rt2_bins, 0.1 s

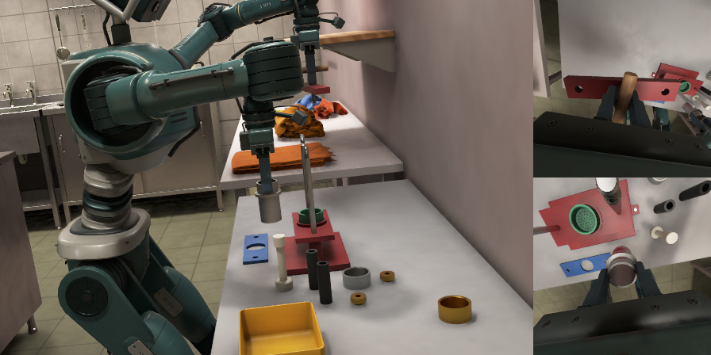R 296 -62 191, 0 0 -100, 0 -100 0, 43. L 433 295 370, -1 0 -100, -1 -100 0, 22. Base. Camera 320 -1334 496, -2 97 -22, 99 -1 -11

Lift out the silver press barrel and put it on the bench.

0 121 124 114 128 128 128 177 128 128 128 128 128 128 255 128 128 128
